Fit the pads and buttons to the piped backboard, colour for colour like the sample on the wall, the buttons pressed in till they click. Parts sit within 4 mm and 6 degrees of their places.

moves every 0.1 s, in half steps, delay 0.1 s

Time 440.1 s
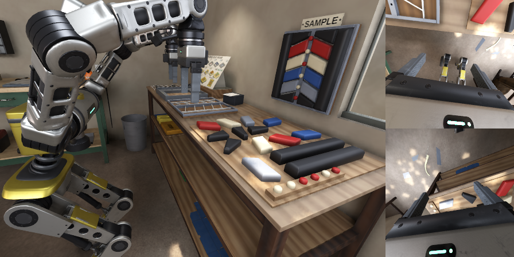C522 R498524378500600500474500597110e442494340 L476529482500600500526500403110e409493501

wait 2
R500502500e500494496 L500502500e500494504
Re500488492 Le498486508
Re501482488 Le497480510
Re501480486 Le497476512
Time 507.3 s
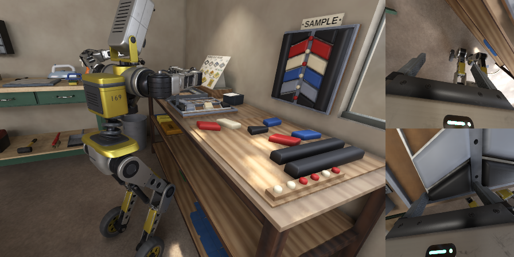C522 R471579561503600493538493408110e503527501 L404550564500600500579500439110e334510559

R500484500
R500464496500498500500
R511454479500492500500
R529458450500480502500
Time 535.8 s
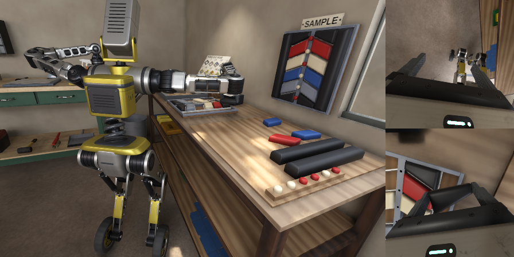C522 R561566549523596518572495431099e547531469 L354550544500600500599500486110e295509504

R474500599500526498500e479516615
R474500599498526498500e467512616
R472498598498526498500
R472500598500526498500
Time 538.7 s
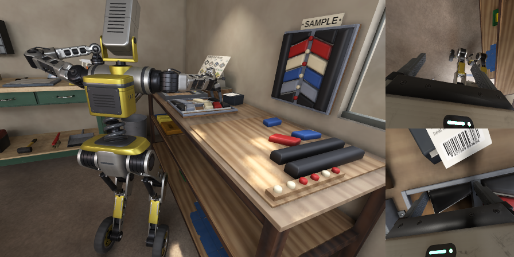C522 R550577594530595505539493408110e521533521 L354550544500600500599500486110e295509504

R511440483500494502500
R522436461500488504500
R538452438498480504500
R549474423498472506500
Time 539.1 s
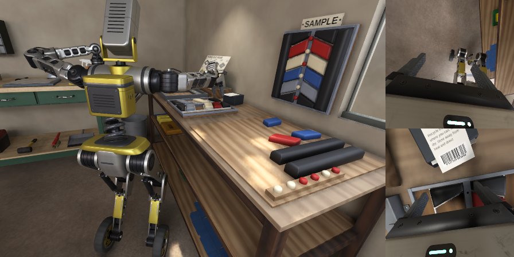C522 R554564586528596507547493412110e529529513 L354550544500600500599500486110e295509504

R553492413498470508500
R553500411498470508500
R551502411496470508500
R551502411496470508500
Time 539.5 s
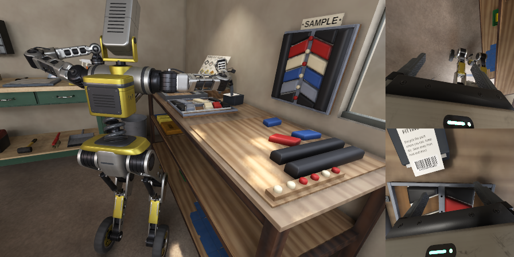C522 R564563570522597511564494423110e541531494 L354550544500600500599500486110e295509504

R553504411496470508500
R553502411496470506500
R553502411496470506500
R553502411494470506500
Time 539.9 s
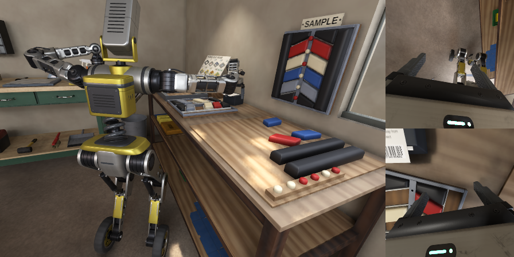C522 R577563548514598512582496443110e547530476 L354550544500600500599500486110e295509504

R553502411494470506500
R553502411494470506500
R554502409494470506500
R554502409494470504500
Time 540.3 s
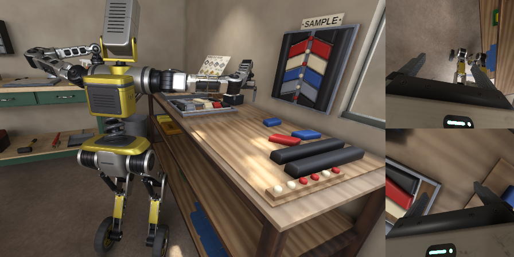C522 R587564531508599510592497460110e548527464 L354550544500600500599500486110e295509504

R554502409494470504500
R554502409492470504500
R553502411492470504500
R556504409494468502500
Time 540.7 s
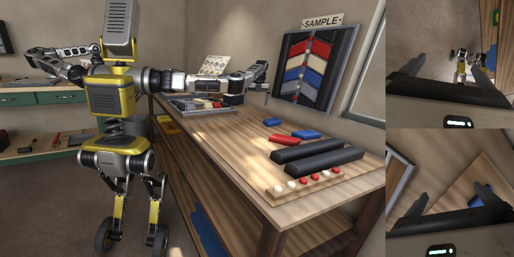C522 R601564509502600506599499484110e547526458 L354550544500600500599500486110e295509504

R556508409494468502500
R553512413492470502500
R544524429492476500500
R533536446494482500500
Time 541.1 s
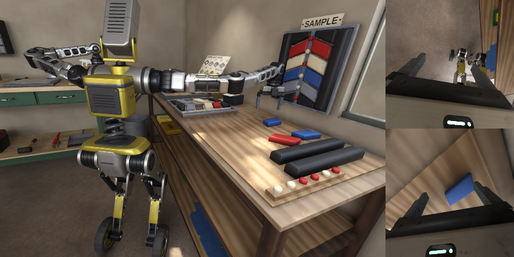C522 R611567490500600502600500506110e548526459 L354550544500600500599500486110e295509504

R520536469496490500500
R507530490498496500500
R502518500
R500506500
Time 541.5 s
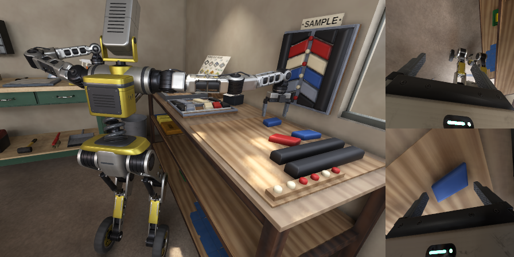C522 R614573486500600500599500511110e548527460 L354550544500600500599500486110e295509504

R500502500
hold
hold
hold
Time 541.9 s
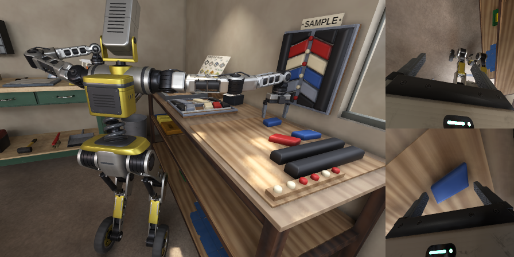C522 R614574486500600500599500511110e548527459 L354550544500600500599500486110e295509504

R498514502500498500500
R498528502
R500532500
R500528500
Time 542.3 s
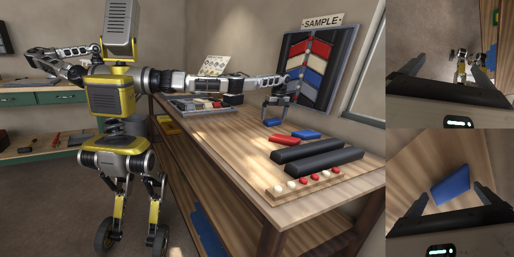C522 R614579486500600500599500512110e548527458 L354550544500600500599500486110e295509504

R500518500
R500510500
hold
hold
